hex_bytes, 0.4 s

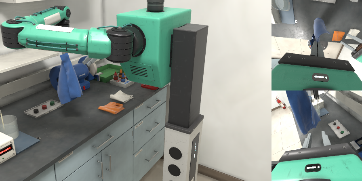R -282 511 1594, -65 55 -52, -62 1 78, 36. L -368 417 1462, 1 100 0, 60 0 80, 2. Base. Camera 832, 0 39 92, 100 -1 0

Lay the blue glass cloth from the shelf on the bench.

8797C783677D7EE854AC57C781780280D8174CFFFF800800800
